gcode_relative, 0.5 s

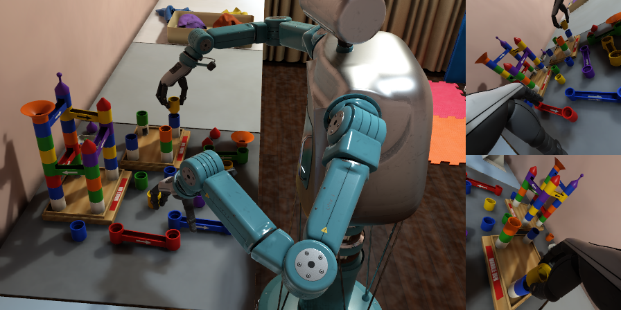R 556 -306 893, 0 0 -100, 87 50 0, 31, tips 15 22 124, 21 68 125, 3 68 125. L 458 249 899, 0 0 -100, -77 64 0, 96, tips 15 12 123, 21 -106 124, 4 -106 125. Base. Camera 302 1092 1663, 3 -82 -57, -100 -6 4

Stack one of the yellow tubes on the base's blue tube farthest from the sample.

T1 G91 G1 X0.8 Y-2.3 Z-4.5 A0.0 B0.0 C0.0 S16.5
